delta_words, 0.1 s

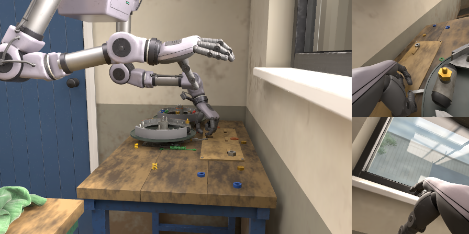R 89 36 812, 73 67 17, 69 -68 -26, 96, tips 15 -12 123, 26 105 124, 5 106 125, -16 106 122, -40 102 103. L 119 328 1307, -17 98 -10, -75 -6 66, 8, tips 15 -30 109, 22 -62 110, 5 -44 74, -11 -40 66, -27 -38 59. Base. Camera 346, 0 19 98, 100 0 0

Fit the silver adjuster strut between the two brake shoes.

R right 0i500500500 L left 1 down 12 near 1 tipaway 0 close 1t500500500i500500500m500500501r500500500l500500501
